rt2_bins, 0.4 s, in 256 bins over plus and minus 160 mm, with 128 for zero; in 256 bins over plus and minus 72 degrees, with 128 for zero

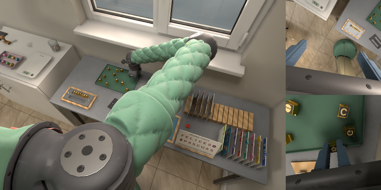R 779 -194 794, 0 -1 -100, 97 -23 0, 15. L 678 425 1415, 0 0 -100, 0 -100 0, 110. Base. Camera 46 -337 1783, 51 7 -85, 7 -100 -4

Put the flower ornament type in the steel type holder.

0 124 141 173 128 128 128 255 128 128 128 128 128 128 0 128 128 128
